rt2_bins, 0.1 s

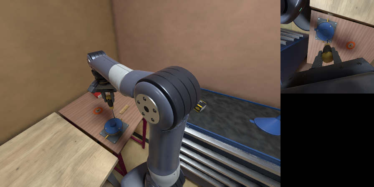R 453 124 236, 2 -1 -100, 38 93 0, 31. Base. Camera 19 121 612, 71 -30 -64, -39 -92 0

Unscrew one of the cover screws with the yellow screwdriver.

0 128 128 128 129 128 88 206 128 128 128
